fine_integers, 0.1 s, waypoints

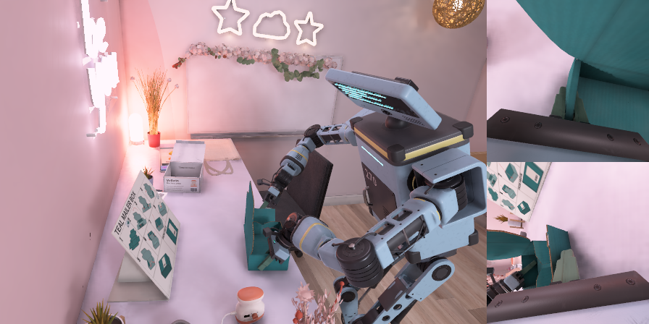R 497 -223 40, 59 59 -55, 0 -68 -73, 0. L 526 94 23, 56 0 -83, -3 -100 -3, 10. Base. Camera 706 1017 839, -9 -91 -40, -100 8 5
49652,-22328,4044,-22278,3209,-7289,0,52641,9412,2345,-29849,653,-9189,978,0,0,0

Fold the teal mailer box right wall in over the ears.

49722,-20016,6373,-22259,3213,-7213,4480,52745,9391,1780,-29662,597,-9383,826,8,-17,-1
